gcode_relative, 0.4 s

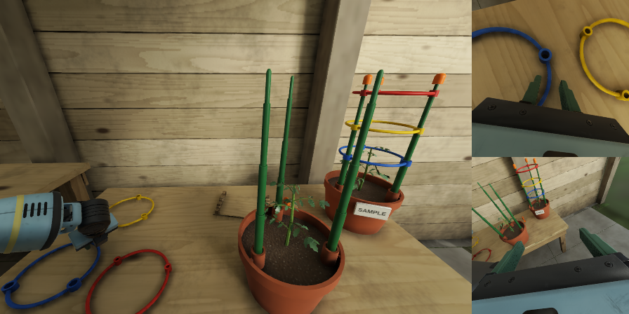R 235 -396 1202, 88 21 -43, 24 -97 2, 110. L 365 698 694, 3 58 -82, 100 -5 0, 36. Base. Head 32 22. Camera 240 49 1189, 79 49 -37, 52 -85 0

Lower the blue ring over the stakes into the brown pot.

T2 G91 G1 X0.2 Y1.8 Z-14.8
